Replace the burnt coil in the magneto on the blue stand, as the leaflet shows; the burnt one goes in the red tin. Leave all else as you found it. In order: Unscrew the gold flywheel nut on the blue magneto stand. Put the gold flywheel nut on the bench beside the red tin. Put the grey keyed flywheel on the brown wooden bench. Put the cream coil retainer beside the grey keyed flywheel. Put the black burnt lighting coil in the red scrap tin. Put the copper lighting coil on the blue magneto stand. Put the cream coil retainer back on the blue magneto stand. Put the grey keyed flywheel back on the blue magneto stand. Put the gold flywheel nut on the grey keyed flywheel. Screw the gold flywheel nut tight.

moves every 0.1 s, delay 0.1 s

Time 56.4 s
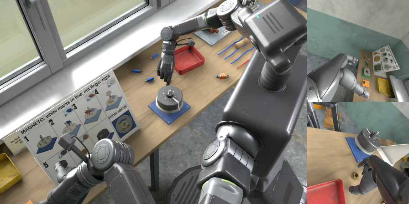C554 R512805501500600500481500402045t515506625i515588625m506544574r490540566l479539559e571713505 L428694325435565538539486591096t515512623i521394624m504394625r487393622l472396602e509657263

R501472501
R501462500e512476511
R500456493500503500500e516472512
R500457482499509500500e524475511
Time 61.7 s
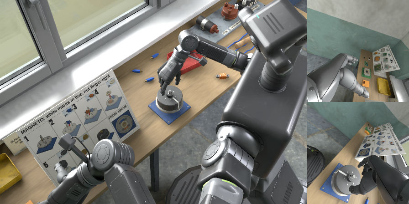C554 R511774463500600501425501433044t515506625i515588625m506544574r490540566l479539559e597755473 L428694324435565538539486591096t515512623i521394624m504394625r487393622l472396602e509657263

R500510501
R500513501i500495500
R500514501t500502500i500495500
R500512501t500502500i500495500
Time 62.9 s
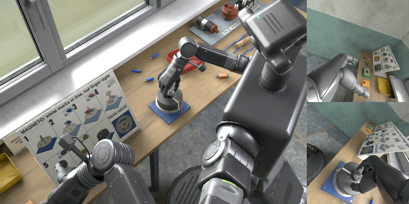C554 R511783463500600501425501433026t515516625i515571626m506544574r490540566l479539559e599756471 L428694324435565538539486591096t515512623i521394624m504394625r487393622l472396602e509657263

Rt500506500i500499500
R500500501t500506500
Rt500506499
Rt500506499
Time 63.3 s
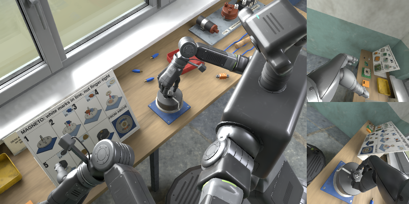C554 R511783463500600501425501433019t515522625i515569626m506544574r490540566l479539559e599756471 L428694324435565538539486591096t515512623i521394624m504394625r487393622l472396602e509657263

Rt500505500
Rt500509498i501488497
Rt502525492i504471490m500500497r500500498l500501498
Rt505540481i508459479r500500497l501500497
Rt506542479i509457477m500500497l501500497
Rt505543478i509457476m500500497r500500497l501501497
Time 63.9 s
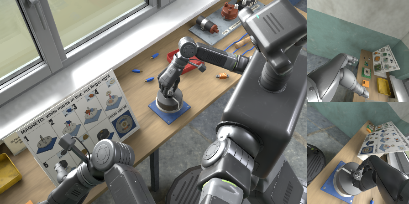C554 R511783463500600501425501433013t515527624i515566625m506544572r490540564l479539558e599756471 L428694324435565538539486591096t515512623i521394624m504394625r487393622l472396602e509657263

Rt505542479m500500497r500500497l501500498
Ri509456476m500500497l500500498
Rm500500497r500500497l500500498
hold
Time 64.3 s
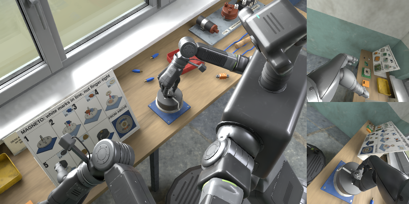C554 R511783463500600501425501433012t515529624i515568625m506544568r490540561l479539555e599756471 L428694324435565538539486591096t515512623i521394624m504394625r487393622l472396602e509657263

R499497501m500500497r500501497l500501498
R499494501
R499488501m500500497
R499481500m500501498r499501499l500501499
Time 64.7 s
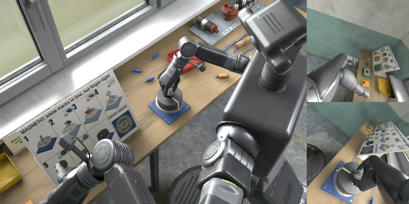C554 R511782463500600501425501433012t515529624i515568625m506544565r491541558l479540552e599756471 L428694324435565538539486591096t515512623i521394624m504394625r487393622l472396602e509657263

R500477500
R500476500
R500472501r500501499l500501499
R500471501
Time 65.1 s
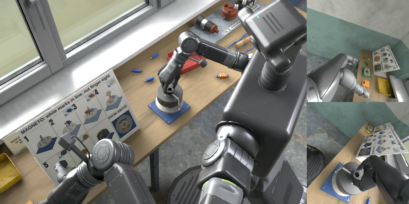C554 R511775463500600501425501433012t515529624i515568625m506545563r490541557l478541551e597755474 L428694324435565538539486591096t515512623i521394624m504394625r487393622l472396602e509657263

R501470502e490497506
R504470504
R512474511
R523483520
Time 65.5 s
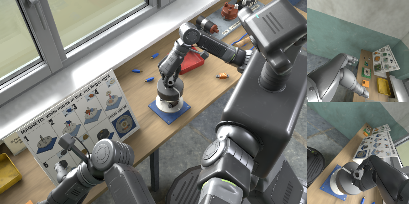C554 R511764463500600501425500433012t515529624i515568625m506545563r490542556l478542551e594753477 L428694324435565538539486591096t515512623i521394624m504394625r487393622l472396602e509657263

R531491527
R534495529
R533497529e532492504
R533498529e530493501
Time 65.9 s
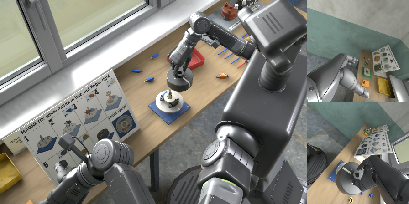C554 R523760473500600501425500433012t515529624i515568625m506545563r490542556l478542551e605749481 L428694325435565538539486591096t515512623i521394624m504394625r487393622l472396602e509657263

R531503528
R528510525
R522520519
R515528513
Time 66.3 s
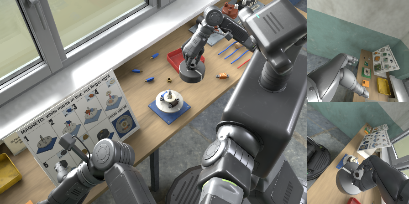C554 R537762485499600501425500433012t515529624i515568625m506545563r490542556l478542551e618746480 L428694325435565538539486591096t515512623i521394624m504394625r487393622l472396602e509657263

R508533507
R502534502
R499535500
R499534500e499509487
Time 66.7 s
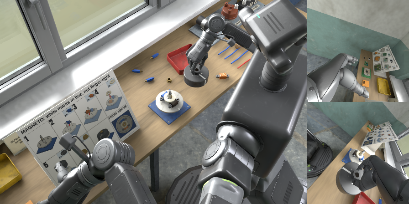C554 R541777488500600501425500433012t515529624i515568625m506545563r490542556l478542551e623747475 L428694325434565538539486591096t515512623i521394624m504394625r487393622l472396602e509657263

R500529500
R500523500
R499516500
R499510500
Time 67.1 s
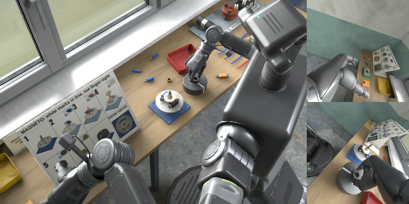C554 R541791488500600501425500433012t515529624i515568625m506545563r490542556l478542551e623751470 L428694325435565538539486591096t515512623i521394624m504394625r487393622l472396602e509657263

R499505500
R500504500
R500502500
hold
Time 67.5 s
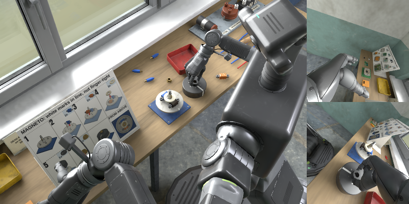C554 R541795488500600501425501433012t515529624i515568625m506545563r490542556l478542551e622751469 L428694325435565538539486591096t515512623i521394624m504394625r487393622l472396602e509657263

hold
Rt504539481i509457477r500501500
R500501500t501520494i503477493
Rt500499500i501500500r500499500
Ri500501500r500499500
R500501501t500499500i500502500
Rt500499500i500502500
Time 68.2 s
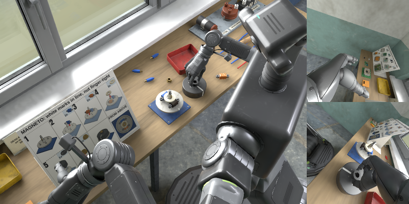C554 R541796488500600501425500433016t515526624i515569626m506545563r490542556l478542550e623751469 L428694324434565538539486591096t515512623i521394624m504394625r487393622l472396602e509657263

Rt500498500i500503500
Rt501490500i501509500m500499505r500498502l500499501
Rt500486500i500513500m500500506r500499506l501498505
Rt500483500i500516500m500500506r500499505l500498504
Ri500510500m500500506r500500504l501498506
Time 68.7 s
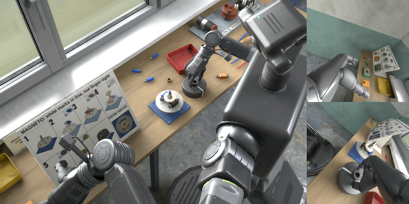C554 R541796488500600501425501433028t515518624i515579626m506544567r490540558l478541552e623751469 L428694324435565538539486591096t515512623i521394624m504394625r487393622l472396602e509657263

Ri500504500m500499505r500500502
Rm500499504r500500502l501500504
Rr500500502l500500502
Rr500500502
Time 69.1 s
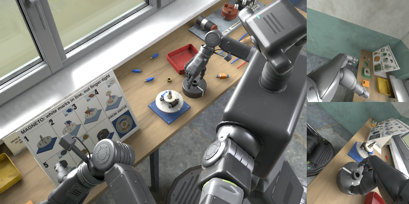C554 R541796488500600501425501433044t515506624i515588626m506543574r490540563l479539558e623751469 L428694324435565538539486591096t515512623i521394624m504394625r487393622l472396602e509657263

R499494501r500500502l500500501
R499484501r500500502
R498473500
R497466498501500502500
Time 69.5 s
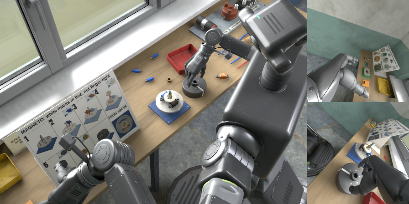C554 R541791488500600501425501433044t515506624i515588626m506543574r490540566l479539560e623751469 L428694324435565538539486591096t515512623i521394624m504394625r487393622l472396602e509657263

R490467489507500506500
R481474475514502512500e506508480
R474480466519503517500e507514467
R471484463521503519500e506516459
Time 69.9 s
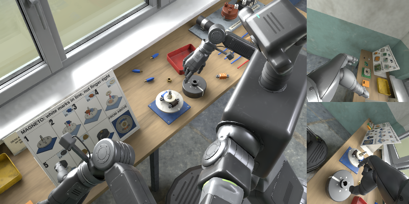C554 R535779481488598515424501435044t515506624i515588626m506543574r490540566l479539560e625751468 L428694325434565538539486591096t515512623i521394624m504394625r487393622l472396602e509657263

R470486463522502519500e503516455
R470488463522503519500e501515449
R471491465522503518500e500512444
R473494468521503517500e500508442
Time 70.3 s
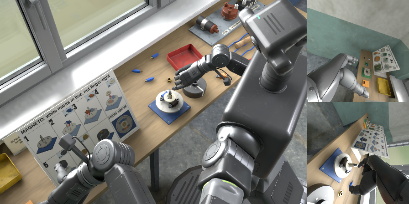C554 R521773467465581546421500439044t515506624i515588626m506543574r490540566l479539560e626758449 L428694324435565538539486591096t515512623i521394624m504394625r487393622l472396602e509657263

R480501476516502513500e504502459
R490510488508500507500e508497487
R496512497e508496502
R499507502501500500500e504497504
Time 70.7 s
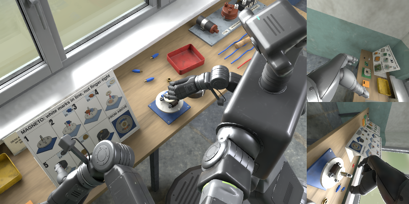C554 R514773458455565561420500440044t515506624i515588626m506543574r490540566l479539560e626759433 L428694324435565538539486591096t515512623i521394624m504394625r487393622l472396602e509657263

R500502501500500500500e502499501
R500500500e501500500
hold
hold
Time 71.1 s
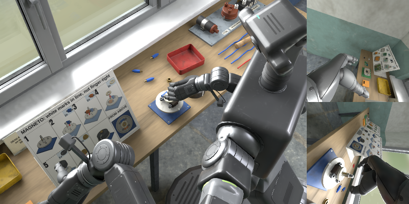C554 R514774458454565561420500440044t515506624i515588626m506543574r490540566l479539560e627759434 L428694324435565538539486591096t515512623i521394624m504394625r487393622l472396602e509657263

hold
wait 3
R499500503
hold
hold
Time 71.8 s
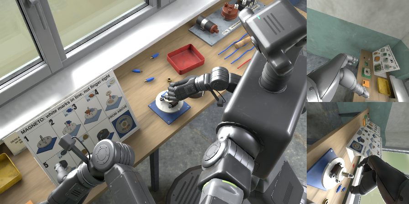C554 R514774459454565561420500440044t515506624i515588626m506543574r490540566l479539560e627759434 L428694324435565538539486591096t515512623i521394624m504394625r487393622l472396602e509657263

hold
R498508503t500503500i500499500
R496516505i500498500
R495521507t500502500i500497500
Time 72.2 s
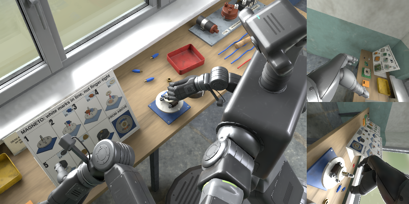C554 R513776459454565561420500440044t515507624i515588626m506543574r490540566l479539560e627759435 L428694324435565538539486591096t515512623i521394624m504394625r487393622l472396602e509657263

R495522508t500508500i500494500r500500499l500500499
R496521507t500501500i500500499r499500500l501500500
R497519505t500505500i500496500l500500499
R499516503t500496500i500502500r500500501l500500501
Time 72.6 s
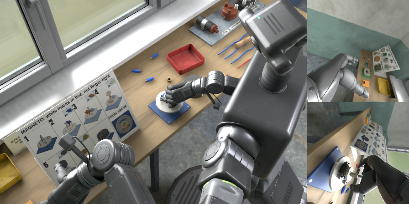C554 R512785462455565561420500440036t515512624i515583626m506543574r490540565l479539559e627759437 L428694324435565538539486591096t515512623i521394624m504394625r487393622l472396602e509657263

R500512501t500497500
R500506501
hold
hold
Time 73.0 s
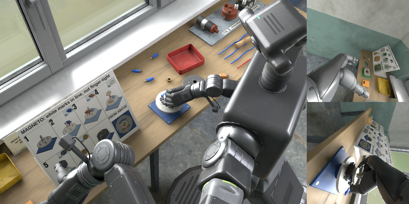C554 R511790462454565561420500440039t515509624i515585626m506543574r490540566l479539560e627759437 L428694324435565538539486591096t515512623i521394624m504394625r487393622l472396602e509657263

hold
Rt500505500i500496500
hold
Ri500496500
Rt500504500i500496500
Ri500495500
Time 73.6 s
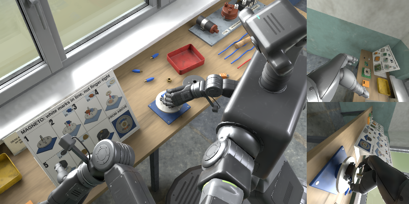C554 R511790462454565561420500440032t515514624i515580626m506543574r490540566l479539560e627759437 L428694324435565538539486591096t515512623i521394624m504394625r487393622l472396602e509657263

Rt500503500i500495500
Rt500504500i500500499
Ri500495499r500500499l500500499
Rt500508499i501490499m500500497r500500497l500500497
Rt501512498i502485498l501500497
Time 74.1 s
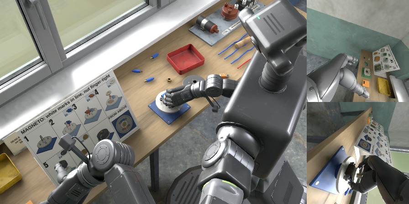C554 R511790462454565561420500440030t515516625i515579625m506543574r490540566l478539560e627759437 L428694324435565538539486591096t515512623i521394624m504394625r487393622l472396602e509657263

Ri502487498m500500497r500500497
Rt501513498i502485498m500500497r500500497l501501497
Ri501486498m500500497r500500497
Rm500500497r500500497
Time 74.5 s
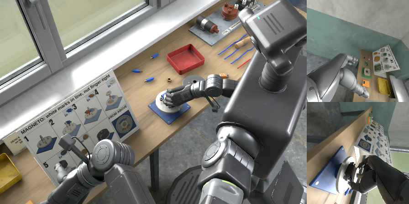C554 R511790462454565561420500440028t515517624i516577625m506543570r490540562l479540556e627759437 L428694324435565538539486591096t515512623i521394624m504394625r487393622l472396602e509657263

Rm500500497r500500497l500500498
R500498501
R500495501m500500497r500501497l500500498
R500489501
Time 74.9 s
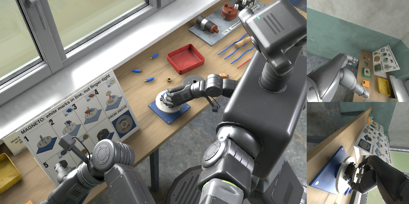C554 R511789462454565561420500440028t515517624i515577625m506543566r490540559l479540553e627759437 L428694324435565538539486591096t515512623i521394624m504394625r487393622l472396602e509657263

R500482501
R499477501m500501498r499501499l500501499e496502497
R499474501e495502497
R502472503500501500500e496501500
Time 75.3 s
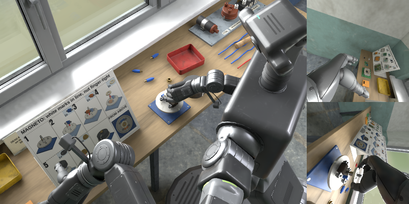C554 R511781462454565561420500440029t515517624i515577625m506544564r490541557l478541552e627759437 L428694324435565538539486591096t515512623i521394624m504394625r487393622l472396602e509657263

R507471508500503500500m500501499r500502499l500501499
R516481516500506500500
R527498524500509500500
R534511530500511500500
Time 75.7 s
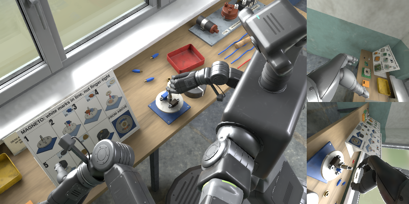C554 R516772467458565564416500445029t515517624i515577625m506545562r490543556l478542551e627759437 L428694324435565538539486591096t515512623i521394624m504394625r487393622l472396602e509657263

R537515532500512500500
R537516533500513499500e525485484
R536518533500513499500e521486482
R530522528500511500500e515489485
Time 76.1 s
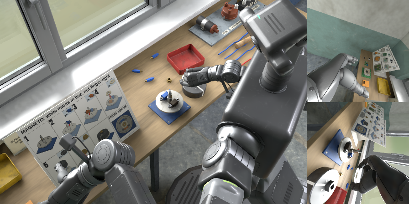C554 R533778480470565570408500461029t515517624i515577625m506545562r490543556l478542551e640752433 L428694324434565538539486591096t515512623i521394624m504394625r487393622l472396602e509657263

R521529520500508500500
R512529511
R505523505501502500500
R501516502
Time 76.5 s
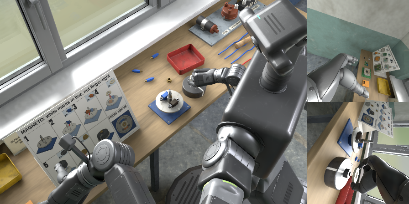C554 R541789487477565572405500470029t515517624i515577625m506545562r490543556l478542551e644749429 L428694324435565538539486591096t515512623i521394624m504394625r487393622l472396602e509657263

R499511501
R499507501
hold
hold
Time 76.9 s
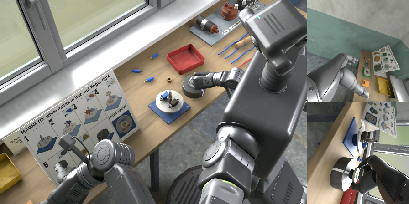C554 R541793487477564573405500470029t515517624i515577625m506545562r490543556l478542551e643749428 L428694324435565538539486591096t515512623i521394624m504394625r487393622l472396602e509657263

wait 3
Rt501507499i501493499
Rt501500500i500500501
Rt500499500i500501500
Rt500499500i500501500
R500500501t500498500i500502499
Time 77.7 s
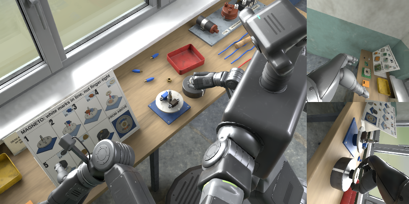C554 R541794487477564573405500470032t514515624i515579625m506545562r490543556l478542551e643749428 L428694324435565538539486591096t515512623i521394624m504394625r487393622l472396602e509657263

Rt500497500i500503500
Rt500491500i500508500m500499504r500498503l501498502
Rt500487500i500513500m500498507r500497504l500499502
Ri500510500m500499508r500498506l501498506
Rm500499507l500500504
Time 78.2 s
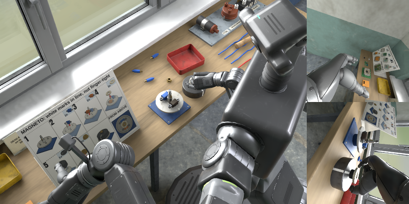C554 R541794487477564573405500470047t514505624i514590625m506544567r490541559l478541553e643749428 L428694324435565538539486591096t515512623i521394624m504394625r487393622l472396602e509657263

Rt501498500m500500505r500500503l500499502
Rr500500502l500500502
Rr500500502
Rm500500501r500500502
R500495501r500500502l500500502
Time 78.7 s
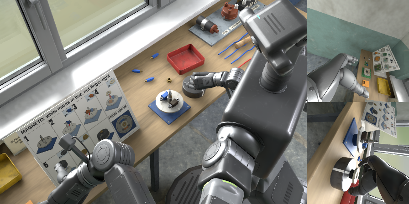C554 R541794487477564573405500470052t515501624i514593625m506543574r490540564l478540557e643749428 L428694324435565538539486591096t515512623i521394624m504394625r487393622l472396602e509657263

R500485501r500500502
R497475498499498499500
R492468492497496499500l501499501
R485469482495493498500e498502514
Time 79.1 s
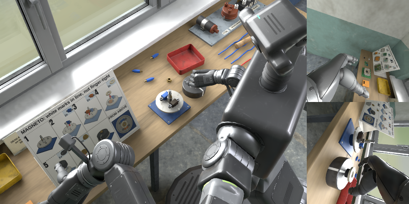C554 R541788486477565572405500469052t515501624i514593625m506543574r490540566l478540559e644749429 L428694324435565538539486591096t515512623i521394624m504394625r487393622l472396602e509657263

R479477472493489497500e491506519
R474483466492486496500e485510524
R472486465492485495500
R471488464492485495500
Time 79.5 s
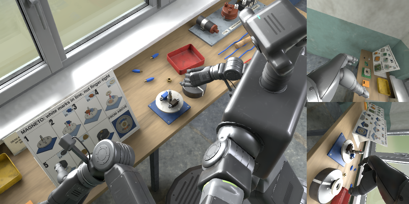C554 R533778475470572562410501456052t515501624i514593625m506543574r490540566l479539560e641751437 L428694324435565538539486591096t515512623i521394624m504394625r487393622l472396602e509657263

R472491464491486495500
R475501468492487495500
R481517476494490496500e480508506
R489525487496494498500e492503498
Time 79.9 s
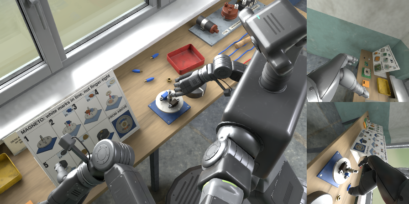C554 R521775459464581547421501438052t515501624i514593625m506543574r490540566l479539560e628757447 L428694324435565538539486591096t515512623i521394624m504394625r487393622l472396602e509657263

R495523494
R498515499499499500500
R499507501
hold
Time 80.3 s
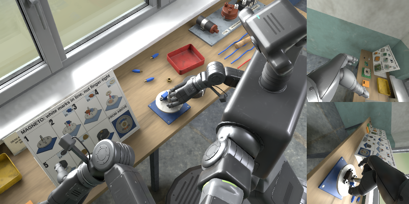C554 R518784455463583542425501434052t515501624i514593625m506543574r490540566l479539560e626758446 L428694324435565538539486591096t515512623i521394624m504394625r487393622l472396602e509657263

hold
hold
hold
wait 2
R498504503t500502500i501498500
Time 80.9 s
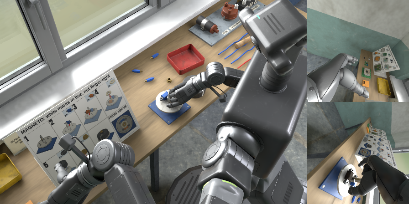C554 R517784455463583542425500434052t515501624i514593625m506543574r490540566l479539560e626758447 L428694324435565538539486591096t515512623i521394624m504394625r487393622l472396602e509657263

R497509505t500506501i501494501m500500499r500500499l500500499
R496513505t500501500i501499500m500501500r500500499
R496514505t500506500i500494500m500500499
R497512504t500499499i500501499m500500501r500500501
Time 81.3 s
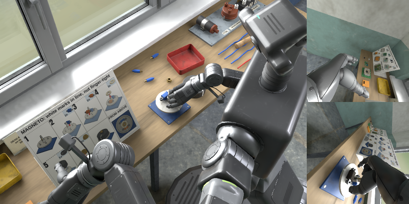C554 R516789457463583542425500434047t515504625i515589626m506544574r490540565l479539559e626758447 L428694324435565538539486591096t515512623i521394624m504394625r487393622l472396602e509657263

R499510503r500500501
R499508501l500500501
R500507501
R500504501
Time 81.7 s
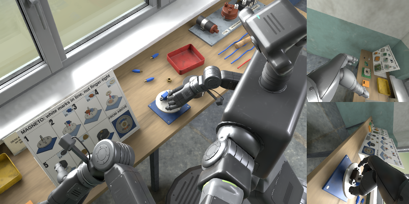C554 R516793457463583542425500434048t516504624i515590625m506543575r490540566l479539560e626758448 L428694324435565538539486591096t515512623i521394624m504394625r487393622l472396602e509657263

hold
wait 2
Rt500507500i500493500
hold
Ri500493500
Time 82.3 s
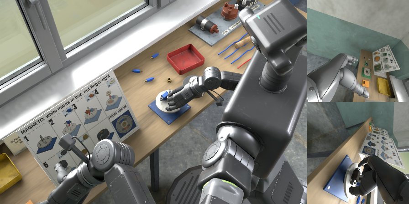C554 R516793457463583542425500434046t516505624i515588625m506543575r490540566l479539560e626758447 L428694324435565538539486591096t515512623i521394624m504394625r487393622l472396602e509657263

Rt500501500i500499500
Rt500505500i500495500m500500499r500500499l500500499
Rt500509500i500491500m500500497r500500497l501500498
Rt500513500i501487500l501500497
Rm500500497r500500497
Ri501487499m500500497r500500497l501500497
Rm500500497r500500497
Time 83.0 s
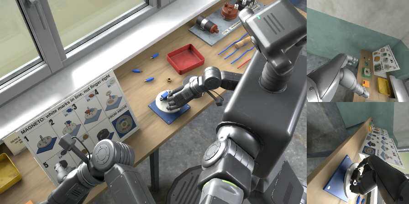C554 R516793457463583542425500434038t515510625i515583625m506544571r490540563l479539557e626758447 L428694324435565538539486591096t515512623i521394624m504394625r487393622l472396602e509657263

Rt501512499m500500497r500500497l501501498
Rt501513499m500500497r500500497l500500498
hold
R500498501m500500497r500501497l500500498
R499493501
R499488501m500500497
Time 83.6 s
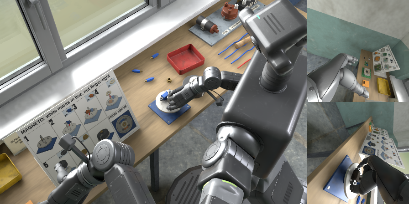C554 R516793457463583542425500434038t516510625i515583625m506544566r490540559l479539553e626758447 L428694324435565538539486591096t515512623i521394624m504394625r487393622l472396602e509657263

R499484501m500501498r499501499l500501499e498501499
R500478501e497502500
R500465501e493502504
R501460508500501500500t500512499m500501499r500501499l500501499e492501510
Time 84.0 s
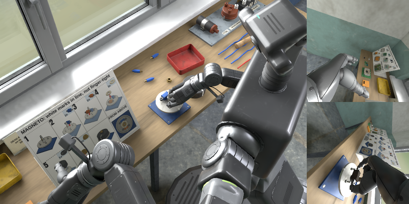C554 R516786457463583542425500434039t516510625i515583625m506544563r490541557l479540552e625758448 L428694324435565538539486591096t515512623i521394624m504394625r487393622l472396602e509657263

R503463521500504500500
R507477535500508500500
R510492546500510500500
R511504552500511500500e510493511
